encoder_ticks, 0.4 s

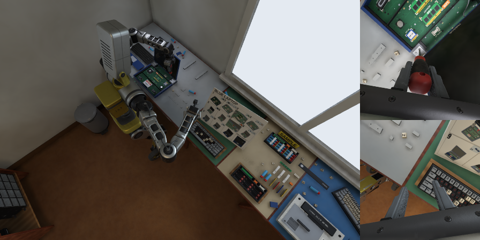R joints 71 102 -78 130 95 -69 -23, 303 -356 173, 16 20 -97, 76 -65 0, 48. L joints 91 29 -91 97 91 -91 -167, 443 91 184, -1 2 -100, 82 58 0, 32. Torso joints 398. Base. Camera -53 -726 1268, 23 34 -91, 79 -61 -2
2859,3212,1165,3532,3130,1261,1792,48,3079,2374,1017,3151,3080,1015,153,32,398,0,0,2048

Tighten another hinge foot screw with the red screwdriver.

2856,3211,1161,3531,3126,1267,1792,48,3086,2376,1018,3154,3087,1014,399,29,401,0,0,2048
